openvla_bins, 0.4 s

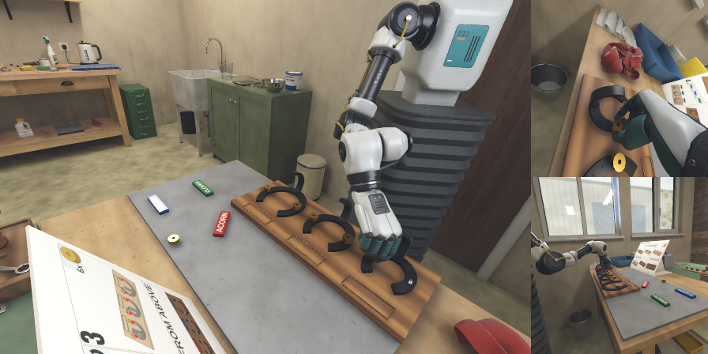R 228 160 537, -5 86 50, 29 49 -82, 9, tips 10 29 124, 18 61 125, 7 45 70, -10 41 63, -22 40 57. Base. Camera 447, 5 -87 -50

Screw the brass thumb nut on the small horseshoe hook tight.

128 128 128 128 128 128 25 126 118 129 126 137 130 128 128 128 128 128 128 128 128 128 128 128 128
